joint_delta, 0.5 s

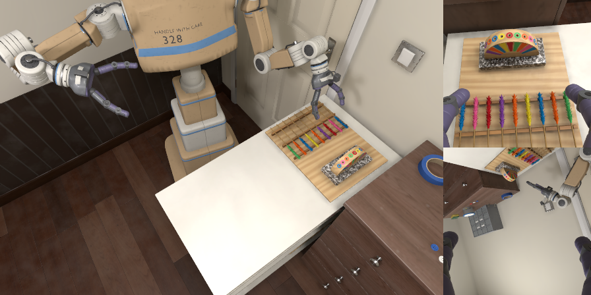R joints 74 67 -29 103 -73 39 6, 404 -252 491, 28 88 -37, -85 41 33, 126, tips 0 -74 146, 0 74 147. L joints 25 4 18 114 5 -100 78, 499 417 224, 61 13 -78, 21 -98 0, 107, tips 0 62 146, 0 -62 147. Torso joints 586. Base. Camera 1042 -173 1062, -52 15 -84, 33 94 -4

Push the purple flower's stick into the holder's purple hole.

Ri500500500 L461513520442505463489469t500487500i500521496 B500500500
